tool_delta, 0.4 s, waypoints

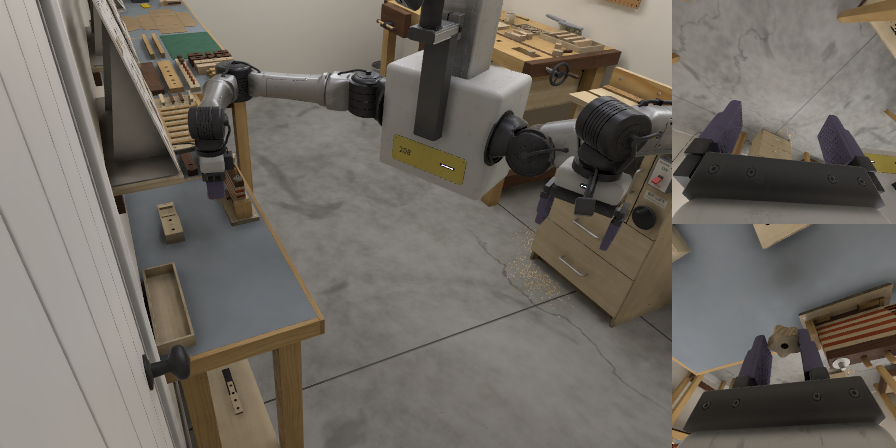R -278 648 1030, 0 100 -1, -23 1 97, 35. L 401 468 654, 0 100 0, -76 0 65, 94. Base. Camera 784, 1 59 81, 100 -2 0

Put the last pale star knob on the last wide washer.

R463557468500499425465 L500500500500500500500 B500500500
